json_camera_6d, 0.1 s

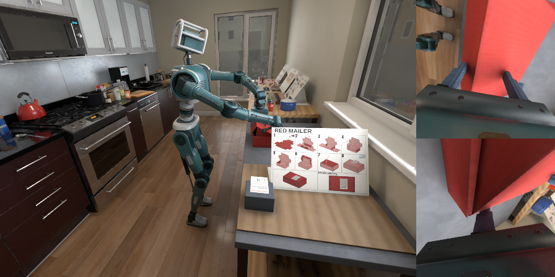R 484 -22 1352, 38 38 84, -32 -80 51, 0. L 365 -102 1404, 6 91 41, 98 2 -18, 79. Base. Camera 648, -6 -91 -42
{"right": {"position": [0.484, -0.022, 1.352], "rotation": [-0.870, 0.459, 0.181, -0.317, -0.801, 0.507], "gripper": 0.000}, "left": {"position": [0.365, -0.102, 1.404], "rotation": [0.176, -0.417, 0.892, 0.983, 0.020, -0.185], "gripper": 0.079}, "base": [0.000, 0.000, 0.000]}

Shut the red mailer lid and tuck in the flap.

{"right": {"position": [0.482, -0.020, 1.355], "rotation": [-0.873, 0.456, 0.174, -0.318, -0.802, 0.506], "gripper": 0.000}, "left": {"position": [0.370, -0.104, 1.402], "rotation": [0.177, -0.417, 0.892, 0.984, 0.044, -0.174], "gripper": 0.078}, "base": [0.000, 0.000, 0.000]}
